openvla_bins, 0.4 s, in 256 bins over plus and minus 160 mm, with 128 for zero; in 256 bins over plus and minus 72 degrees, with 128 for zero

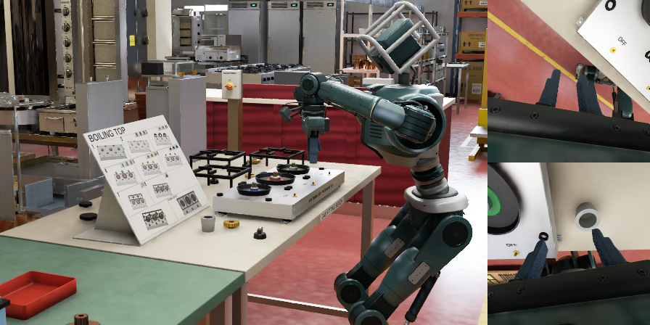R 266 -48 2564, 22 97 8, 22 -13 97, 69. L 193 -12 1973, 0 98 18, -6 -18 98, 27. Base. Camera 1362, 0 -98 -18

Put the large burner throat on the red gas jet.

141 153 153 131 126 121 161 128 128 128 128 128 128 63 128 128 128
